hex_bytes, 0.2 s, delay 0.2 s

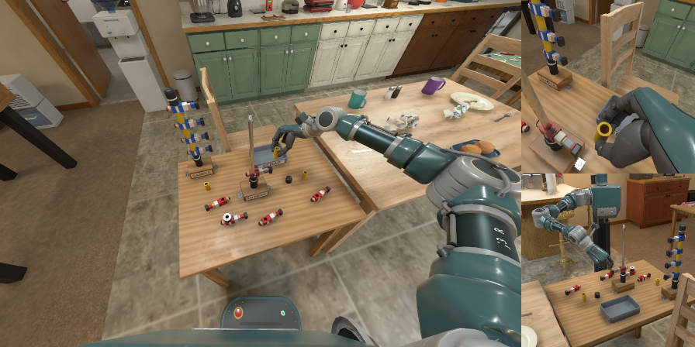R 63 463 479, -42 88 -24, -49 0 87, 14, tips 15 29 124, 24 58 125, 7 57 126, -10 41 59, -22 41 53. Base. Head 0 51. Camera 653, 0 78 62, 100 0 0

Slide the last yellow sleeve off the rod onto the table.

6DC800A038068047E2FFB800800800800800800800800800800800800800800800800800800800800
